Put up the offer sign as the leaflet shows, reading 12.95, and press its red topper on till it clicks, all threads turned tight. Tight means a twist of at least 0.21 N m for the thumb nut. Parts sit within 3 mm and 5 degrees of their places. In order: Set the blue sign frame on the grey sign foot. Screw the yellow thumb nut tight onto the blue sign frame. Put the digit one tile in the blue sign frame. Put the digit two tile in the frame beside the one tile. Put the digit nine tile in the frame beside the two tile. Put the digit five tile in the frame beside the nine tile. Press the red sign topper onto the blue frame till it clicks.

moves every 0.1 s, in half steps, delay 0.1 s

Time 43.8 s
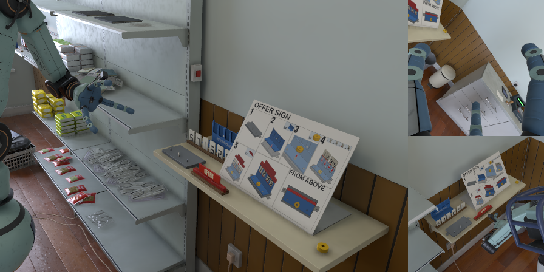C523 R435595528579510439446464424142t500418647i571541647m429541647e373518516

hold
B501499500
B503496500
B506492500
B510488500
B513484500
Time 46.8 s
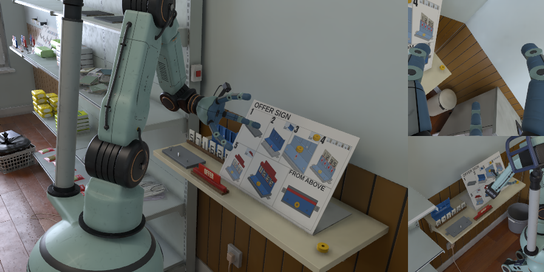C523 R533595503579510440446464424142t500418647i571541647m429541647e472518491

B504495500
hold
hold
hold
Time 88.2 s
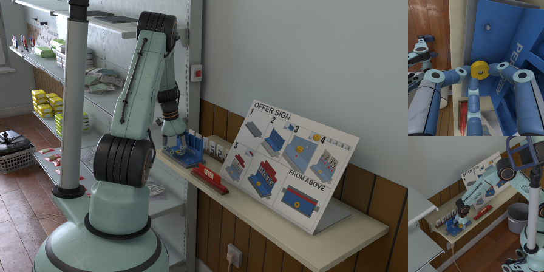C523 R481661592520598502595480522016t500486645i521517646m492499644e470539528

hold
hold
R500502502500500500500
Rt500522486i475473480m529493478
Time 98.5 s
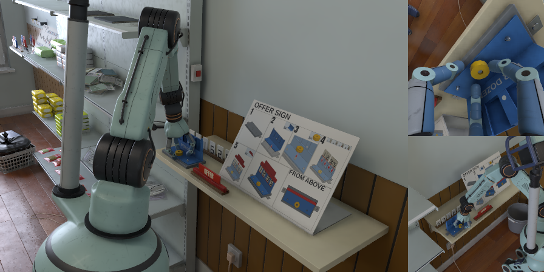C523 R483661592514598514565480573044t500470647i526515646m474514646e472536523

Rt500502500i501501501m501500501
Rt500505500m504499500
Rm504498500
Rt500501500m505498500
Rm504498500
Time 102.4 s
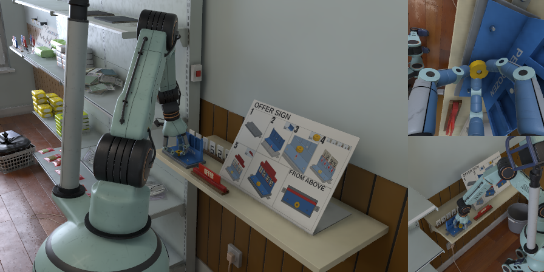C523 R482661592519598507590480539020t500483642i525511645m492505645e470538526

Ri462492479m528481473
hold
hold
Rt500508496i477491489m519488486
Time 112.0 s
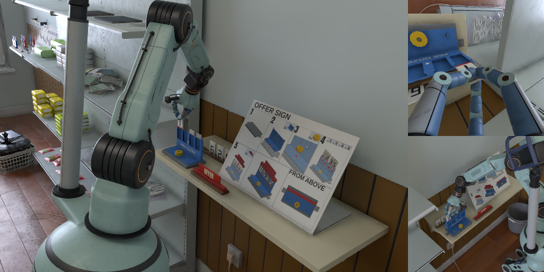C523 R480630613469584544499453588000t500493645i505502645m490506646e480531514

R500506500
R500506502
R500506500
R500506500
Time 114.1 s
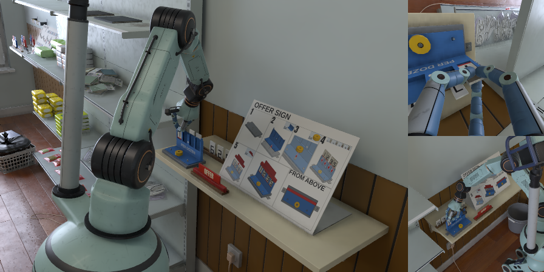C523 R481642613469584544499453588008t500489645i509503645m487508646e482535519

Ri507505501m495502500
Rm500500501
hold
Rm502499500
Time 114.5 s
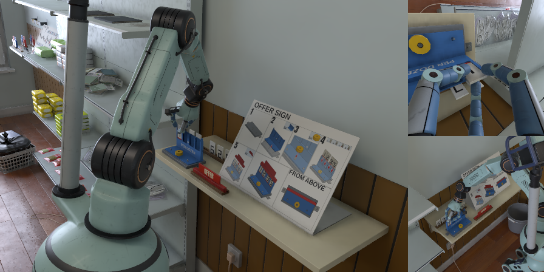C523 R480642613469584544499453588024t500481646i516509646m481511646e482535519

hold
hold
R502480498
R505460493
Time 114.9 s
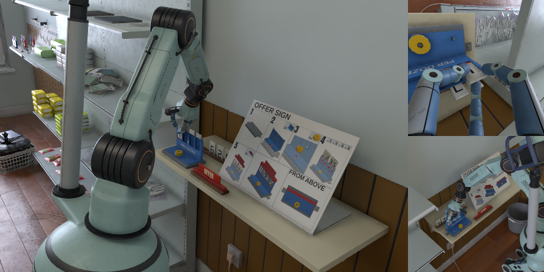C523 R481641612469584544499453588023t500481646i517509646m483510646e482534518

R512458490498500500500
R520472486496500499500
R539486479493500495500
R558498470488498492500
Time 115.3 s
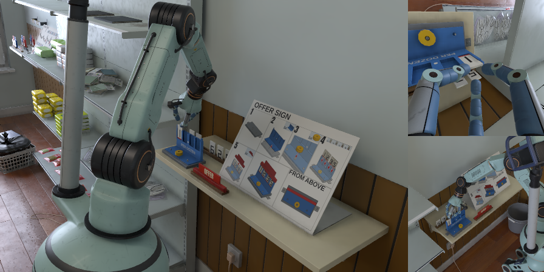C523 R486634609471586542498456590023t500481646i517509646m483510646e482531514

R575508461484498489500
R584514457482500487500
R586518457480500487500
R586520457480498487500
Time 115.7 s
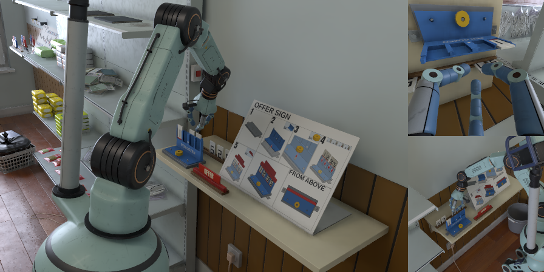C523 R501636601477592532494466594023t500481646i517509646m483510646e485532513

R580524460482498487500
R575524463484500489500
R554526473488500492500
R533524482493500493500
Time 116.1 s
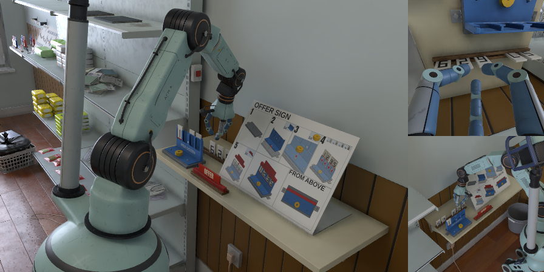C523 R519642592485597520491479597023t500481646i517509646m483510646e492536514

R515514491
hold
hold
hold
R498510502
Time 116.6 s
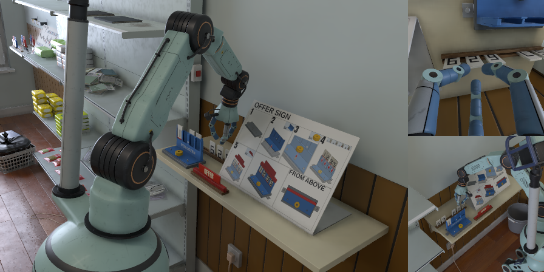C523 R521644591487597518491481598023t500481646i517509646m483510646e493537515

R497520505
R497526507
R497528505
R497528505
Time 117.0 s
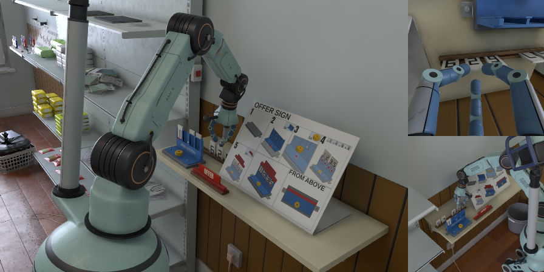C523 R521648592487597518490481598023t500481646i517509646m483510646e494539517

R497524505
R498518502
R498512502
R500506502
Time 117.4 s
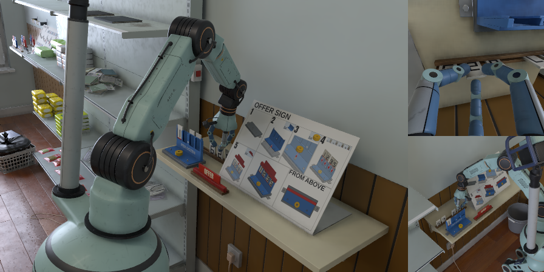C523 R520653592487597518490481598023t500481646i517509646m483510646e494541519

R500502500
hold
Rt500504500i496498500m504498500
hold
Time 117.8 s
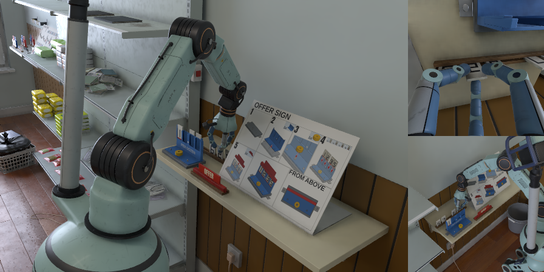C523 R520653593487597518491481598023t500481646i517509646m483510646e494541519

Rt500504500m504498500
Rt500504500i496498500m504498500
Rt500504500i496498500m504498500
Rt500504500i496498500m504498500
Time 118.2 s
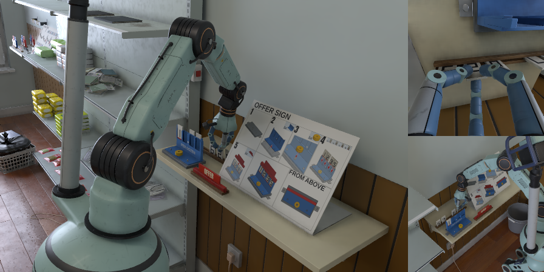C523 R520653593487597518491481598011t500487646i512507647m488507647e494541519

Rt500504500i496498500m504497500
Rt500501500i496498500m500500499
Rt500499500i495497500m500500499
Ri495497499
Rt500505498i494497496m507496497
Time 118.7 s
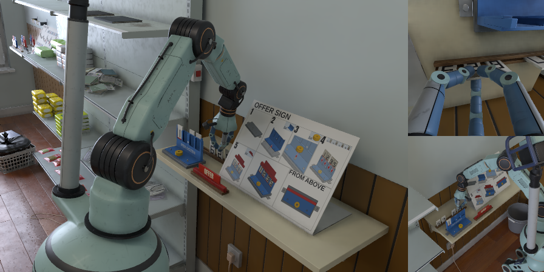C523 R520653593487597518491481598007t500488647i508504647m488507647e494541519

Rt500515492i482490487m520489488
Rt500524485i473485476m530483477
Rt500524483i470484472m532482472
Rt500523484i471485473m531482473
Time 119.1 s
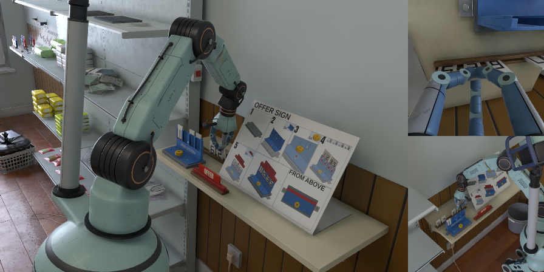C523 R520653593487597518491481598000t500492645i505502645m490505646e494541519

Ri471485474
Rm531483474
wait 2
R500476500
R498448500
R496422501
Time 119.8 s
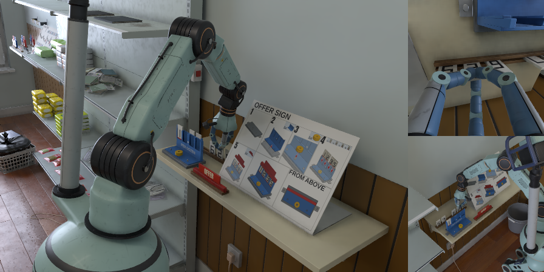C523 R520650593487597518491480598000t500493644i505501645m490506646e493539517

R492412503
R473416511
R450432519
R428448528498502500500
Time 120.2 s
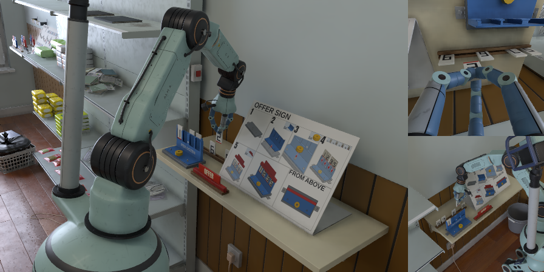C523 R516632594487597518491480598000t500493644i505501645m490506646e487533512

R413460535
R405472538
R409480538
R424492529500502502500
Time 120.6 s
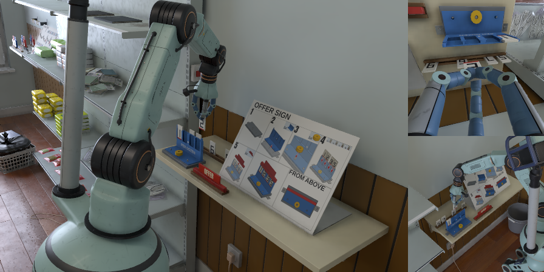C523 R497624601488598517491481598000t500493644i505501645m490506646e479530513

R443500522
R468512514
R487518506
R496514501
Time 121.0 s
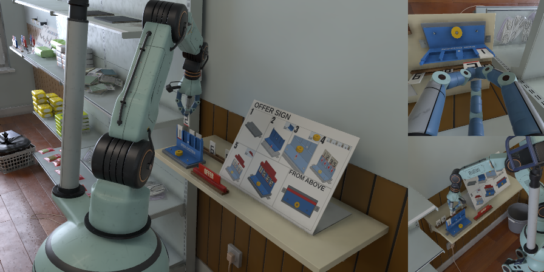C523 R487625605487598517492481598000t500493644i505501645m490506646e477531515

hold
hold
hold
R502502500
R502504500498502498500
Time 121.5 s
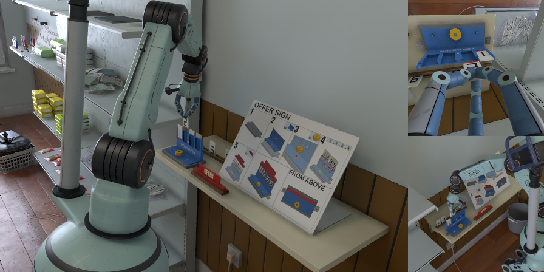C523 R486626605487598518492481598000t500493644i505501645m490506646e477531516

R500506500496504499500
R500508500
R500508500
R500508500
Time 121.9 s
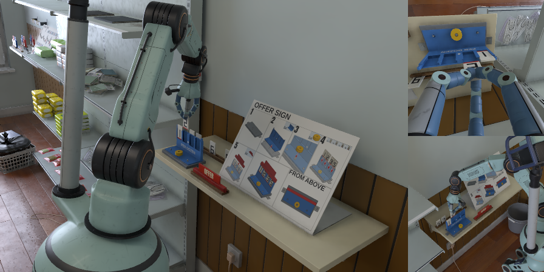C523 R486628605488598516494483598000t500493644i505501645m490506646e477532517

R500508500
R500508500
R500506500
hold
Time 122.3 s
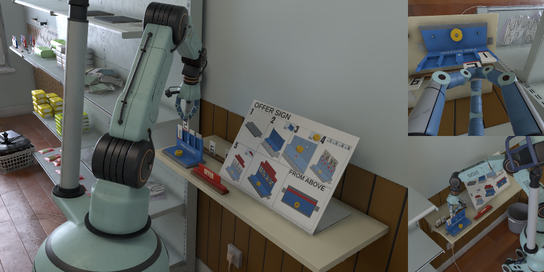C523 R486629605488598516494483598000t500493644i505501645m490506646e477532517

hold
hold
R500502500
R500504500
R500504500500500498500
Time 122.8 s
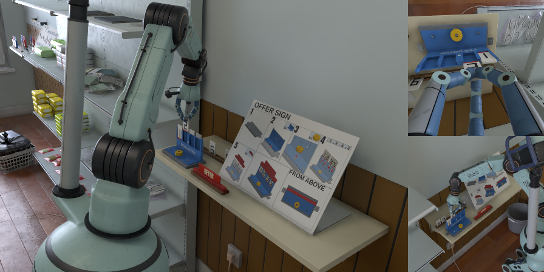C523 R486630605488598516494483598000t500493644i505501645m490506646e477533517

R500504500
R500506500
R500508500
R500506500
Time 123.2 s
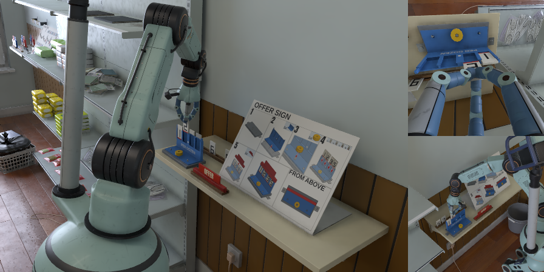C523 R486631605489598516494483598000t500493644i505501645m490506646e477533518

R500506500
hold
R500502500
hold
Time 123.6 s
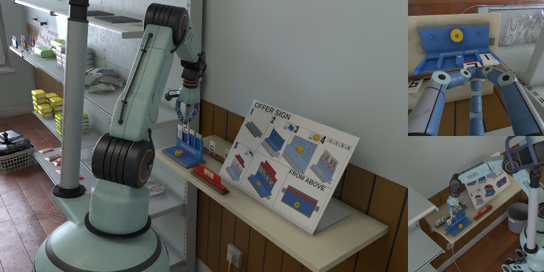C523 R486632605489598516494483598000t500493644i505501645m490506646e477533518

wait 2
R500518500
R500534500
R500538500
R500532498
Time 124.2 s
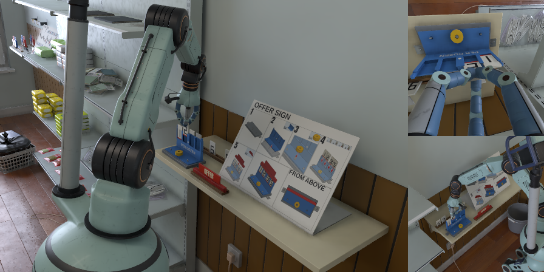C523 R486636605489598516494483598000t500493644i505501645m490506646e478534519

R500522498
R500516500t500517489i477488482m524486482
Rt500506497i491496495m509495495
Rt500499500i501500500m499500500
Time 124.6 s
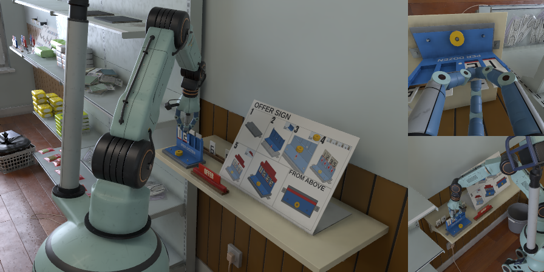C523 R486641605489598516494483598000t500493645i506501645m491506645e478536521

Rt500497500i502502500m497501500
Rt500495500i504503500m496502500
Rt500492500i509507500m493504500
Rt500492501i509507501m493504500
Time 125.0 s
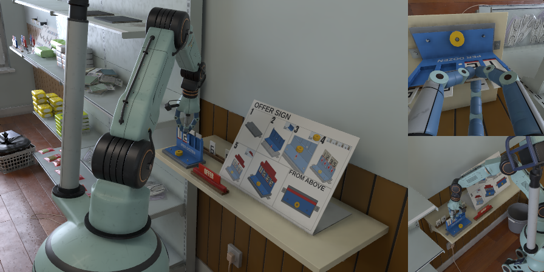C523 R486642605489598516494483598008t500488645i509503645m487507646e478536521

Rm497502501
Rt500497501
hold
hold
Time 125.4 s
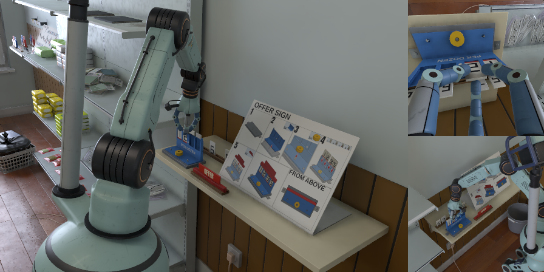C523 R486642605489598516494483598023t500481646i517509646m483510647e478536521

R503480495
R505462493
R510460490496500499500
R518470489493500497500
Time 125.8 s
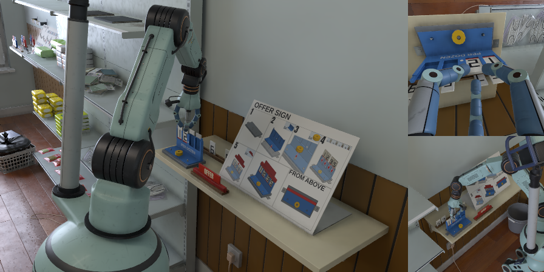C523 R487636604489598515494484599023t500481646i517510646m483510647e478534519

R537486481489500494500
R556500472484498489500
R573510465477498484500
R579516462475498482500
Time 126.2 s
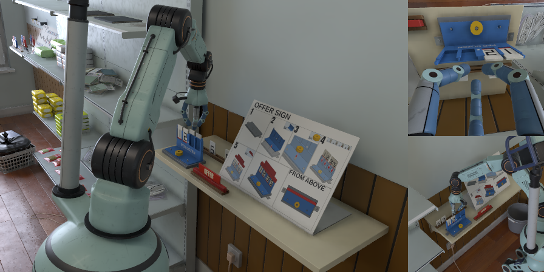C523 R497634599495600506492494599023t500481646i517510646m483510647e479534518

R583520462472498480500
R580524460472498480500
R577526463474498480500
R571528466477498484500
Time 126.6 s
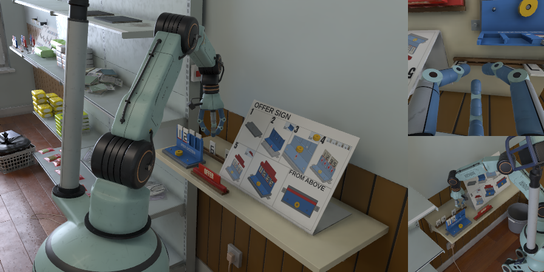C523 R517639589510598484491517598023t500481646i517510646m483510647e485541524

R553528475484498489500
R534526484490498491500
R515514493495500495500
hold
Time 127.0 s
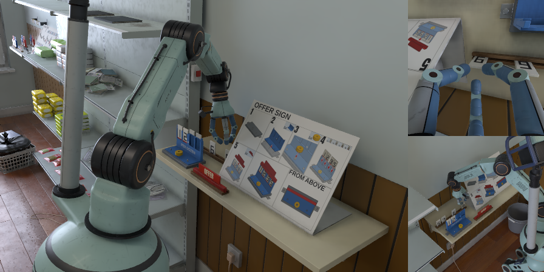C523 R525644585516596476492525596023t500481646i517510646m483510647e488545527

hold
R500508500
R502516498500498500500
R505524495
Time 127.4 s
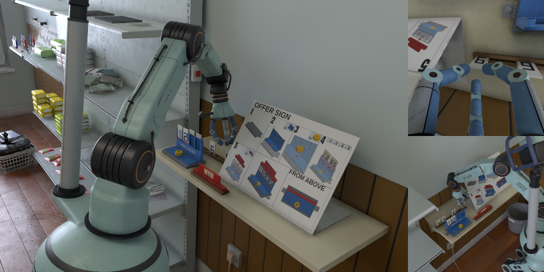C523 R526646585517596476491526596023t500481646i517510646m483510647e488545527

R507526495500498500500
R507528495500496500500
R507528495
R503524495502498498500
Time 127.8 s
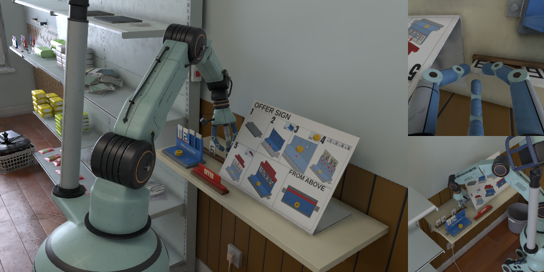C523 R527652584517596476489526596023t500481646i517510646m483510647e490547528

R500516500
hold
R500502500
R500500500t500504500i496498500m505497500
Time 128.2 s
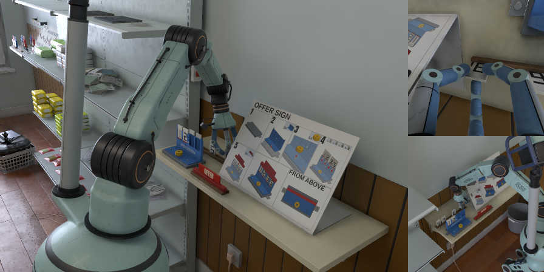C523 R527654584518596477489525596023t500481646i517510646m483510647e490548529

hold
Rt500504500
Rt500504500i496498500m505497499
Rt500504500i496498500m505497499
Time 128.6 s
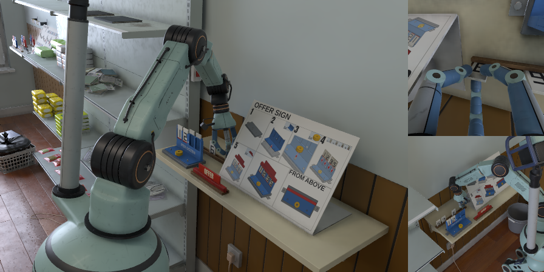C523 R527654584518596477489525596014t500485646i513508646m487507647e490548529

Rt500504500i496498500m504497500
Rt500505500i496498500m499500500
Rt500505500i501500500m499500500
Rt500505500i501500500m500500499
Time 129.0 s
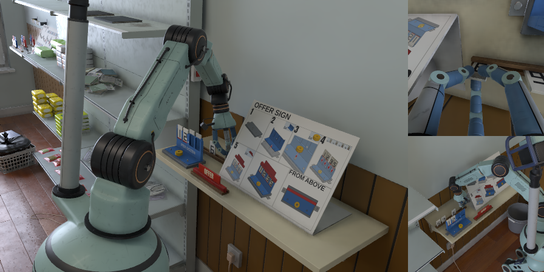C523 R527654584518596477489525596008t500490647i510506647m488507647e489548529

Rt500506500
Rt500505497i493496497m508496496
Rt500514490i480489487m520488487
Rt500522483i470483476m531482475
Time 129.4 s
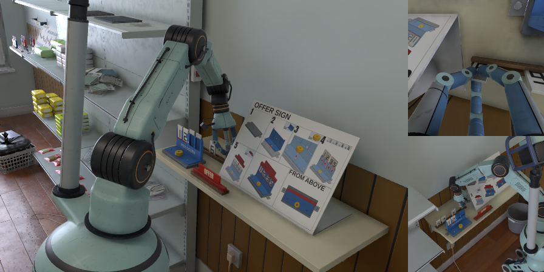C523 R527654583518596477489525596004t500493647i509505646m489507647e489548529

Rt500524482i471484474m532481472
Ri473485476m531481473
Rt500523484
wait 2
R500480500
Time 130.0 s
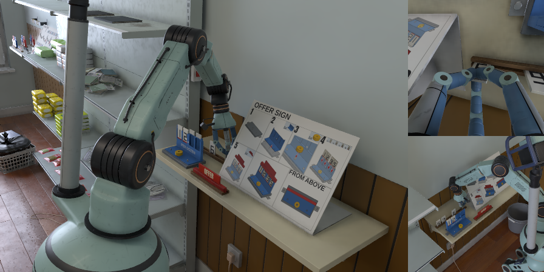C523 R527654584518596477489525596000t500494645i505503644m490506646e490548529

R498458500498500502500
R485448505
R469448511498502500500
R449446521
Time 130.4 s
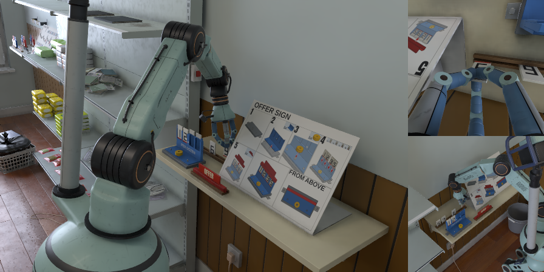C523 R524644585517596476490526596000t500494645i506503644m490506646e487544526

R430444528500502500500
R422444531500504500500
R418446532
R420450530498504500500
